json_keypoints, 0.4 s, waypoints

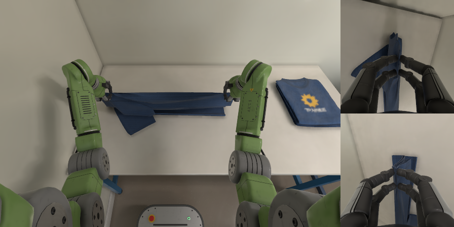R 634 -285 179, 44 0 -90, -90 -1 -44, 1, tips 18 -12 146, 18 6 143, -18 7 143, -18 -9 145. L 638 312 176, 43 0 -90, 90 0 43, 0, tips 18 10 145, 18 -6 144, -18 -7 144, -18 9 145. Base. Head 0 56. Camera 106 0 784, 56 0 -83, 0 -100 0
{"right": {"points": [581.3, -285.2, 287.2, 643.6, -285.0, 184.1, 624.3, -285.1, 174.6], "thumb": [18.0, -11.6, 146.0], "index": [18.4, 5.9, 143.3], "middle": [-18.4, 7.2, 143.3], "ring": [-18.4, -9.2, 144.8]}, "left": {"points": [585.9, 312.2, 283.8, 647.3, 312.4, 180.1, 628.9, 312.3, 171.3], "thumb": [18.4, 10.0, 144.9], "index": [18.4, -6.4, 143.6], "middle": [-18.4, -6.6, 143.8], "ring": [-18.4, 9.0, 145.1]}, "base": [0.0, 0.0, 0.000], "head": [0.001, 0.970]}

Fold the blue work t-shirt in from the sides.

{"right": {"points": [555.1, -285.0, 258.2, 613.3, -284.8, 152.8, 595.1, -284.9, 144.6], "thumb": [18.1, 13.0, 132.1], "index": [18.4, -22.2, 126.1], "middle": [-18.4, -20.3, 126.1], "ring": [-18.4, 21.2, 125.1]}, "left": {"points": [559.6, 312.4, 256.4, 617.6, 312.6, 150.8, 599.3, 312.5, 142.7], "thumb": [18.4, -11.0, 133.4], "index": [18.4, 22.0, 125.8], "middle": [-18.4, 22.5, 125.6], "ring": [-18.4, -22.8, 125.2]}, "base": [0.1, 0.0, 0.000], "head": [-0.001, 0.970]}
